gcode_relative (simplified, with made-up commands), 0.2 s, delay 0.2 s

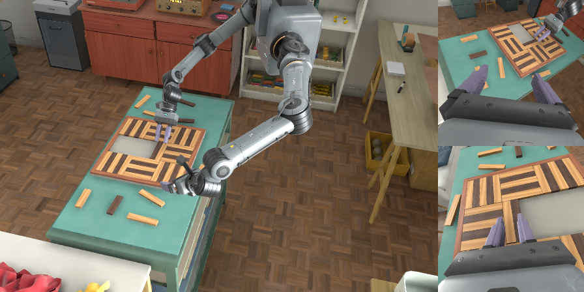R 544 171 72, 30 71 -64, 92 -39 0, 29. L 500 548 215, 41 -71 -57, -87 -50 0, 94. Base. Camera 533 1510 1234, -13 -73 -67, -99 15 4

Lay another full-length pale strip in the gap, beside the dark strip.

T1 G91 G1 X-30.4 Y25.7 Z3.7 A0.5 B-0.2 C-1.8 S38.3
